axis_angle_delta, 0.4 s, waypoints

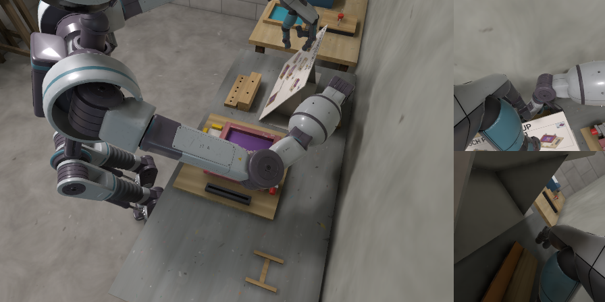R 948 -171 45, 28 -16 -95, 52 86 1, 119, tips 21 -37 136, 30 153 138, 6 153 139. L 735 -90 374, -4 -7 -100, -85 53 0, 21, tips 21 -29 153, 22 -87 155, 8 -54 93. Base. Camera 184 -818 997, 21 53 -82, 93 -37 0

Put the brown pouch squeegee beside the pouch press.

right position: 0.1 0.0 -1.0; rotation: -0.17 -0.93 -0.32 0.1; thumb: 0.0 0.0 0.0; index: 0.0 0.0 0.0; middle: 0.0 0.0 -0.1
left position: 0.0 0.0 0.0; gripper: 2.1; thumb: 0.0 0.0 0.0; index: 0.0 0.0 0.0; middle: 0.0 0.0 0.0
base: 0.0 0.0 0.0
